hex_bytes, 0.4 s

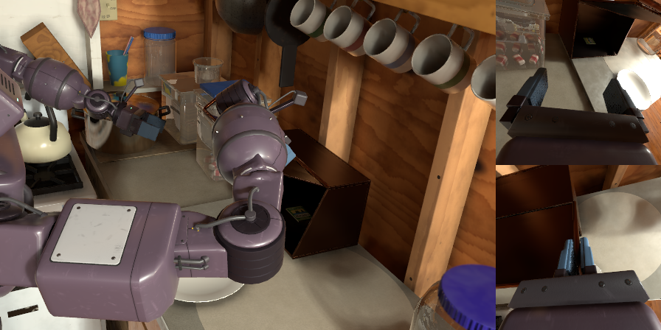R 106 481 1022, 59 76 28, 43 0 -90, 11. L -219 589 1380, 94 33 -9, -3 -19 -98, 94. Camera 778, 3 44 90, 100 -6 0

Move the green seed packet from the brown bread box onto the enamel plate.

80E7FE800800800800E768007FF800800800800000
